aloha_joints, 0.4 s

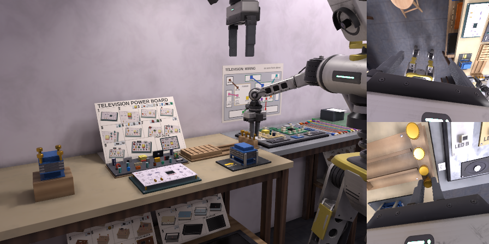R joints 98 126 -116 91 -95 71 -140, 108 -637 78, 0 0 -100, -96 -28 0, 19. L joints 142 1 -120 59 -34 98 -132, 441 10 492, 0 0 -100, 0 -100 0, 110. Torso joints 462. Base. Camera 746 800 489, -18 -96 -22, -98 19 -2
[2.472, 0.023, -2.095, 1.038, -0.585, 1.716, -2.306, 1.00, 1.713, 2.206, -2.027, 1.594, -1.666, 1.231, -2.436, 0.17, 0.462, 0.000, 0.000, 0.000]

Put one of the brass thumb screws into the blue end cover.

[2.472, 0.025, -2.095, 1.040, -0.585, 1.715, -2.306, 1.00, 1.676, 2.220, -1.950, 1.624, -1.651, 1.278, -2.432, 0.09, 0.462, 0.000, 0.000, 0.000]
